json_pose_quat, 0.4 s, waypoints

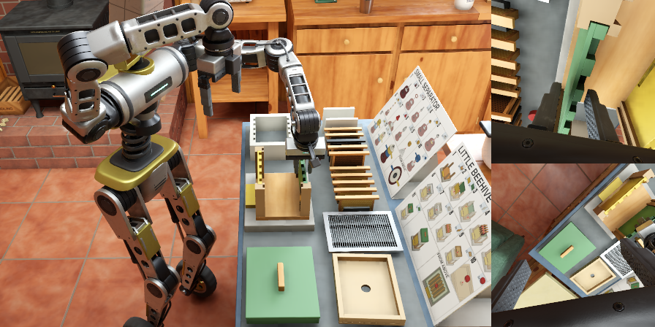R 393 -90 1307, 0 0 -100, 0 100 0, 110. L 499 154 965, -12 21 -97, -86 -50 0, 30. Base. Camera 963 -895 1877, -42 67 -61, 86 51 -4
{"right": {"position": [0.393, -0.090, 1.307], "rotation": [0.000, 0.000, -1.000, 0.000], "gripper": 0.110}, "left": {"position": [0.499, 0.154, 0.965], "rotation": [0.061, -0.861, 0.495, 0.105], "gripper": 0.030}, "base": [0.000, 0.000, 0.000]}

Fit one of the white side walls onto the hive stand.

{"left": {"position": [0.499, 0.154, 0.975], "rotation": [0.060, -0.861, 0.495, 0.104]}}
